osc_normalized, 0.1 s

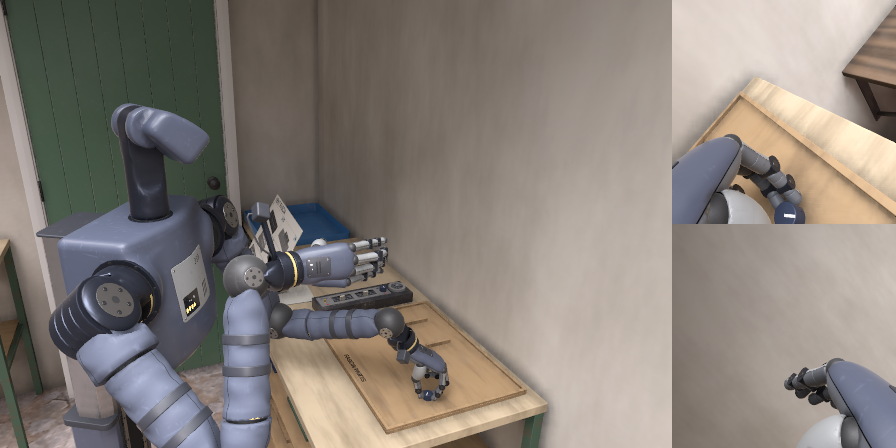R 432 17 508, 21 97 -14, 97 -19 11, 96, tips 15 -12 123, 21 106 124, 4 106 125, -13 107 122, -28 104 102. L 602 238 26, 0 0 -100, -98 -21 0, 16, tips 15 -29 124, 24 -58 125, 6 -62 125, -10 -40 65, -21 -39 58. Base. Camera 555 -852 871, -16 92 -35, 98 17 0

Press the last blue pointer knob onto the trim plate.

[0.000, 0.000, 0.000, 0.000, 0.000, 0.000, -1.00, 0.000, 0.000, 0.000, 0.000, 0.000, 0.000, 0.000, 0.000, 0.000, 0.000, 0.000, 0.000, 0.000, 0.000, 0.000, 0.000, 0.000, 0.000, 0.000, 0.000, 0.000, 0.98, 0.000, 0.000, 0.000, 0.000, 0.000, 0.000, 0.000, 0.000, 0.000, 0.000, 0.001, -0.008, 0.001, -0.006, -0.008, 0.000, 0.000, 0.000]
